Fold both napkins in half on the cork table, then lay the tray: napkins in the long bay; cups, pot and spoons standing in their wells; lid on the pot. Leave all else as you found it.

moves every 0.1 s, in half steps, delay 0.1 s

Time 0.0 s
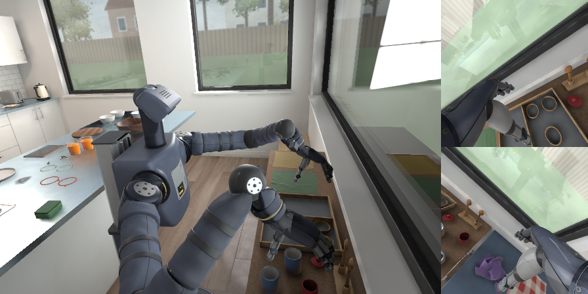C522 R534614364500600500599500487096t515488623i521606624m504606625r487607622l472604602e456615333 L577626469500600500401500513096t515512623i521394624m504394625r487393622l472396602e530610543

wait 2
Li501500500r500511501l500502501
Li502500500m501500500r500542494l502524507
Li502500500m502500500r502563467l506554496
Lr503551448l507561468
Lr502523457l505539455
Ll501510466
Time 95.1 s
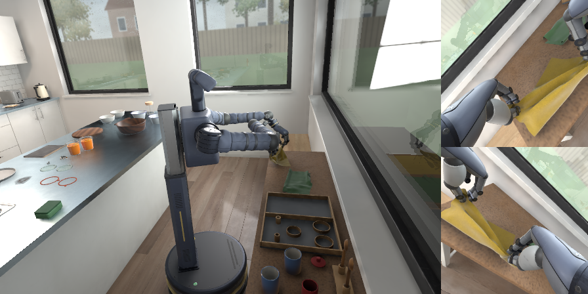C522 R570674639502600500597498476000t514538626i524550626m507552627r490543556l478542551e554624564 L596676679503600498417503555000t516456622i523443625m506444624r490457556l478459551e500633713

R481522505 L494510501503504504500t500494498
R494508501
hold
Lm500502499
L500498500
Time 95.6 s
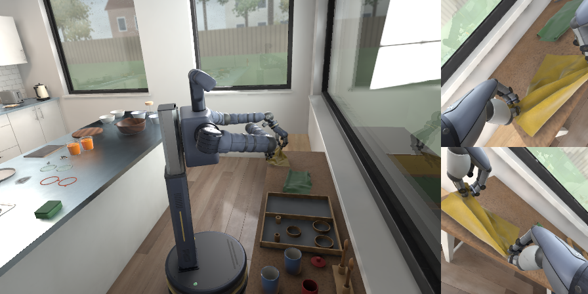C522 R566679640501600500596500473000t514538626i524550626m507552627r490543556l478542551e552628567 L595678679500600500419500558000t516456623i523443625m506444624r490457556l478459551e500633713

R500500498500500502500
R500508498502500510500 L502502500502498502500
R502518498503498518500 L504504499503498504500
R506524497506496525500 L504506501503496504500
R510524496509494529500 L505508503505494505500
R517514495507492527500e512494476 L507508503503492504500
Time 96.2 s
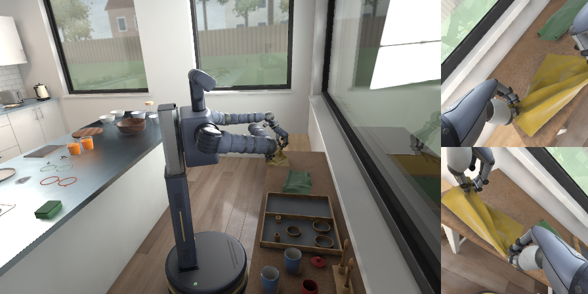C522 R566682640489599503596512474000t514538626i524550626m507552627r490543556l478542551e553630564 L595679679498600501418497557000t516456623i523443625m506444624r490457556l478459551e501633712

R527500493506490521500e517474479 L511508502500492502500
R534494494504492510500e513476484 L511510504500492498500
R534498494500492500500 L511510504499492496500
R531502493499492492500 L511512506497492494500
R532502495498492486500 L513512506497492492500
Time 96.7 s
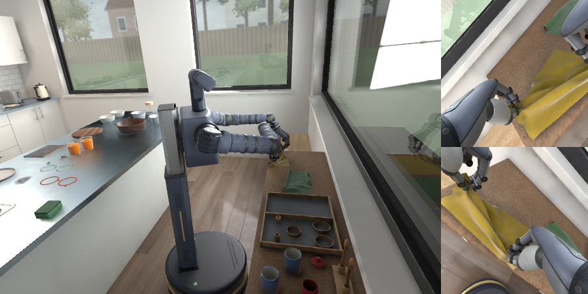C522 R572683639474597505595526482000t514539625i524550626m507552627r490543556l478542551e555627560 L598682680497600502414496551000t516456623i523443625m506444624r490457556l478459551e502634711

R528504495497492484500e499506496 L511514504497492492500
R524506496497494484500 L509510505495494493500
R514504498498496490500 L505506503497496494500
L502502502
hold
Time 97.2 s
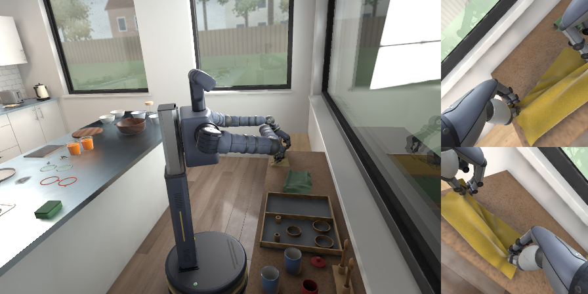C522 R579685638486599501598514488000t514539625i524550626m507552627r490543556l478542551e555627559 L601685681503600499411503545000t516456623i523443625m506444624r490457556l478459551e501636711

R500500498
R500500498502500498500
R500500500501500494500t501511497i499497499m499496497r500499502l500499501 Lt500499499i500502499m500499500r500501502l500500501
R498500500498500490500t501506498i499500500m500498498r500499503l500499503 Lt500506501i500499500m500497501r500501504l501502505
R502500498498500488500t501493499i500511500m500510498r500498508l501497506 L504500499t499519502i500488501m500487502r500503507
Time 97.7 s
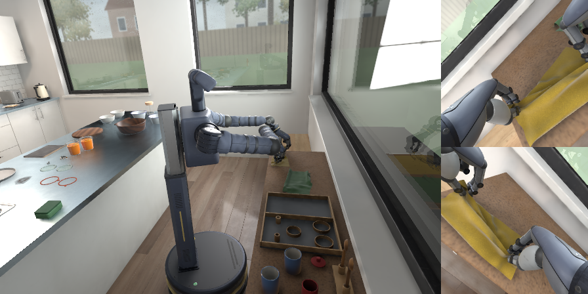C522 R580685638489599502599511488000t514539625i525550626m506552627r490542557l478541552e556627559 L601685681503600499411504545000t516457622i523443625m506444624r490458557l478459552e501636711

R506498497498500488500t501500499i499504500m500502499r500499505l501498507 L510500496500500498500t499512502i500495501m500495502r500502507l501502506
R510498496498500488500t501491499i499513499m500510499 L511500496t499514501i500489500m500490501r500501505
R512500498500500486500t500497500i500504499m500502500r500500502 L511498496t500503500i500498500m500498500r500500502l500500503
R512500498500500486500t500489500i500511500m500510500 L513498496498500498500t500510500i500490500m500490500r500500502
R510500496498500488500t500484500i500515500m500516500r500500502 L511500496t500513500i500487500m500487500
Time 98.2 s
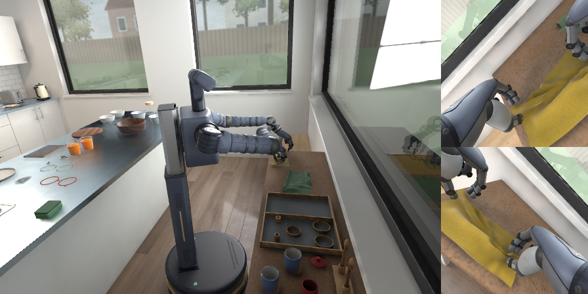C522 R583685637502600500599498488016t515532624i524562625m507562625r490541564l479539559e556627559 L604684680505600498411505545028t515475624i524431626m506431626r490460565l479461559e503637709

Rt500482500i500518500m500518500r500500502e498508500 L508500499
R502500500500500498500
hold
Rm500502500
hold
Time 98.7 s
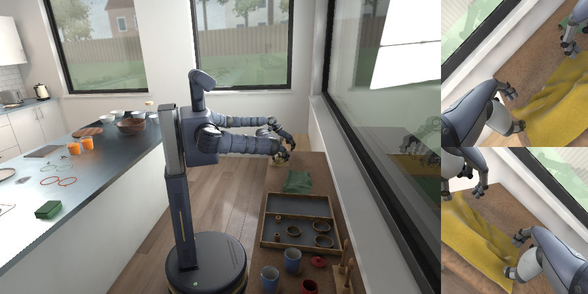C522 R584685637505600499599495488051t515514624i524580625m507580625r490540566l479539559e555628559 L605684680505600498411505545052t515486624i524420626m506420626r490460566l479461560e504637709

R500496500 L500498500
R500484500 L498482500
R496470501t500505500i500496500m500496500 L496466501t500495500i500504500m500505500
R486468500t500506500i500495500m500490500 L478466504t500494500i500510500
R474476500i500495500m500495500 L457476507502498502500i500505500m500506500
R461488498500498502500t500504500i500495500m500495500 L435490511t500496500i500506500m500506500
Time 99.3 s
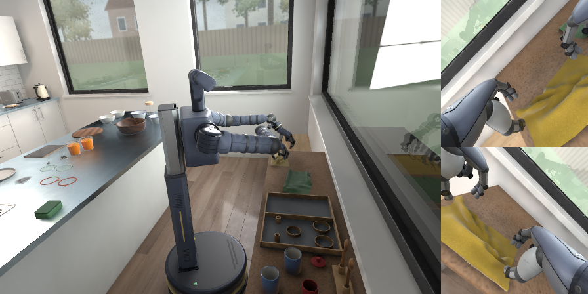C522 R582680637505600499599495488045t515517624i524577625m507576625r490540566l479539559e556626559 L603679680505600498411506545044t515483625i524424626m506423626r490460566l479461560e503635711

R453498500501498504500t500504500i500495500m500497500 L425500513500498502500t500496500
R457504499t500504500i500496500 L431504510t500499500i500501500m500501500
R467504499500498502500t500507499i500497500m500496499r500500499e499500504 L446502507500500502500t501492499i500505499m500504499r500500499l500500499
R484502501t500502500i500499500m499500500r500499500 L470502505501500504500t500498500i500501500m500501500r500499500l501500500
Rm500501500 Lt501494499i500504499m500504499r500500499l500500499
